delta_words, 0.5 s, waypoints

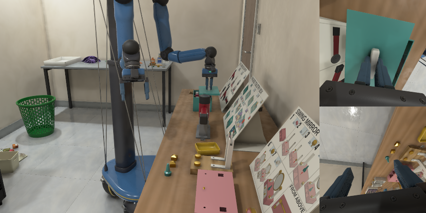R -110 324 1113, 9 90 -42, 97 2 24, 94. L 313 429 1682, 0 100 0, -99 0 12, 15. Base. Camera 1336, 0 31 95, 100 1 0

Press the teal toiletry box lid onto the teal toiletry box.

R down 1 ccw 1 L left 20 down 5 away 20 tipaway 0 close 15 B500500500
